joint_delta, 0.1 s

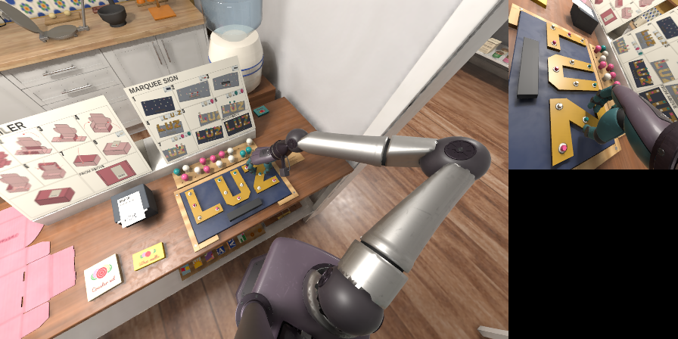R joints 16 67 70 107 -47 32 -42, 366 338 49, 2 2 -100, -29 96 2, 33, tips 15 22 124, 24 70 125, 6 70 125, -10 42 56, -22 42 51. Torso joints 688. Base. Camera 3 184 718, 46 23 -86, 44 -90 0

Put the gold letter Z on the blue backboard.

R455558562404542599416499t500500500i500500500m500500500r500500503l500499503 B500500500
